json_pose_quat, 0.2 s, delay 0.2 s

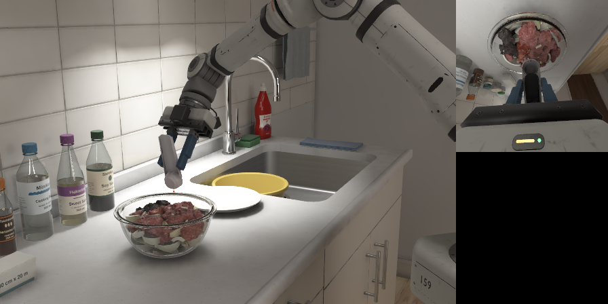R 527 -420 187, 45 44 -77, -71 71 -1, 36. Camera 698 665 475, -25 -94 -24, -96 26 -1
{"arm": {"position": [0.527, -0.420, 0.187], "rotation": [0.312, -0.361, 0.870, 0.126], "gripper": 0.036}}

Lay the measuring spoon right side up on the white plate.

{"arm": {"position": [0.489, -0.473, 0.192], "rotation": [0.174, -0.377, 0.907, 0.069], "gripper": 0.027}}
